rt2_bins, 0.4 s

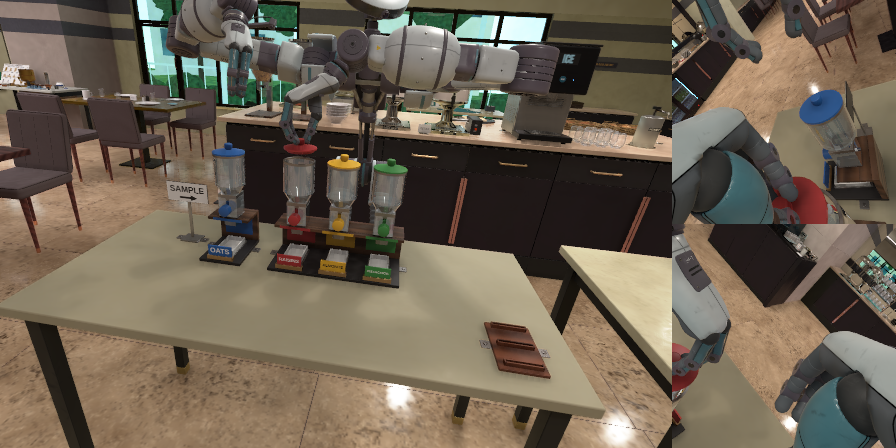R 576 -301 1234, 10 -8 -99, 93 36 7, 39, tips 21 28 153, 30 87 155, 6 88 154. L 580 -129 1125, 3 -4 -100, -50 86 -5, 9, tips 21 -43 153, 31 -70 154, 6 -75 155. Base. Camera 1546 116 1316, -91 -13 -41, -16 98 6

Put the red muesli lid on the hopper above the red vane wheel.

0 128 127 128 128 128 128 171 128 128 128 128 128 128 128 128 128 126 126 124 128 128 128 255 129 130 129 128 126 129 128 128 128 128 128 128
